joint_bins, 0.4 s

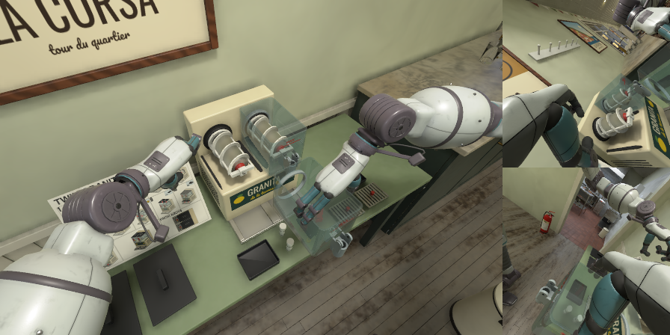R joints 59 51 -63 133 77 -66 -18, 406 -37 309, 3 0 -100, -1 100 0, 119, tips 22 -20 148, 30 138 150, 6 135 153. L joints 38 70 -35 117 99 -25 -46, 642 244 403, 53 -31 -79, -35 77 -53, 28, tips 24 -24 133, 25 -92 135, 8 -54 92. Torso joints 560. Base. Camera 189 301 869, 58 -31 -75, -50 -87 -2

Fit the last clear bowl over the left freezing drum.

146 84 121 108 116 113 152 255 128 129 128 128 128 128 128 128 128 128 128 128 128 128 128 128 61 128 128 128 128 128 128 128 128 128 128 128 128 128
